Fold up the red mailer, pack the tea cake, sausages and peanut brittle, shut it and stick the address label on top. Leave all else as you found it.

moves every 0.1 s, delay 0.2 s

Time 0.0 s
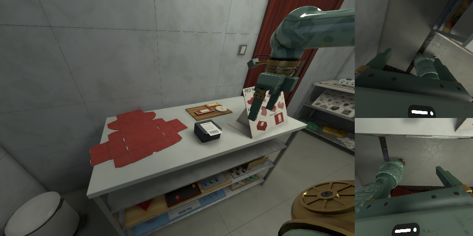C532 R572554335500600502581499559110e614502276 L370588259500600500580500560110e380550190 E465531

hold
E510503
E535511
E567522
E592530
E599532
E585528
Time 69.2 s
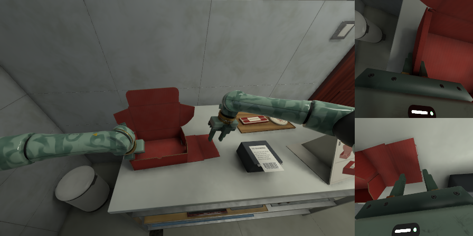C542 R548622340486599496598514516045e607553294 L454632324494592538598500517010e394562275 E496541

hold
hold
hold
R498500501
hold
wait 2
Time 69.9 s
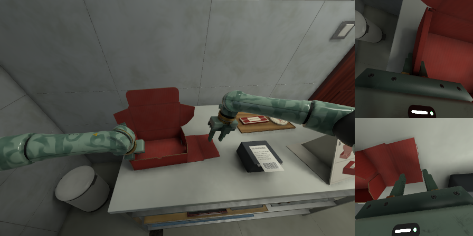C542 R548622340486599496598514516045e608553294 L454632324494592538599500517009e394562275 E496541

R500511501501500500500
R500522501
R500525501
R499523501
R499516500
R497509500
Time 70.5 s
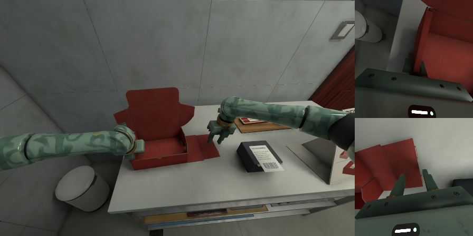C542 R548629340486599497598514516045e607557294 L454632324494592538599500517009e394562275 E496541

R493504499
R488504499500500500500
R485504498500500501497
R485504498
R488503499
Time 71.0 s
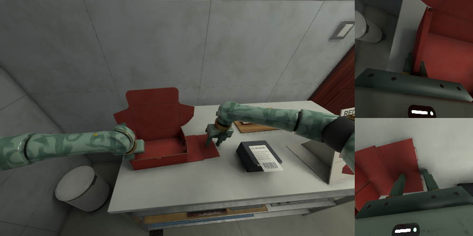C541 R547633340488599498598513516047e605559295 L454632325494592538598500517009e394562275 E496541

hold
R490503498499500503507
hold
hold
hold
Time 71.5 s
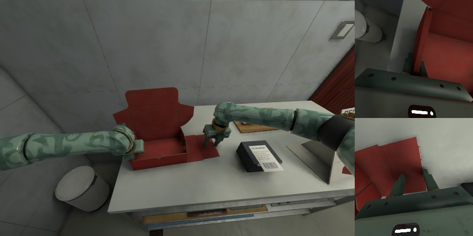C541 R545633340490599498598510516047e603559296 L453632324494593537598500517009e394562275 E496541

hold
R492499499 L500512501
R493494499 L500513501
R492488499
R491484499
R487481499
R484479498
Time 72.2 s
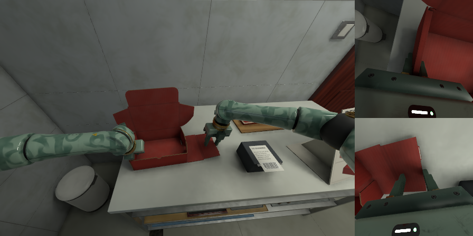C542 R545630340489599498598511515046e604558296 L454632324494593537599500517009e394562275 E496541

R478478497499500503500
R472478497499500505500
R466482496498499507500
R465487496498499509510
R477489498499500508505
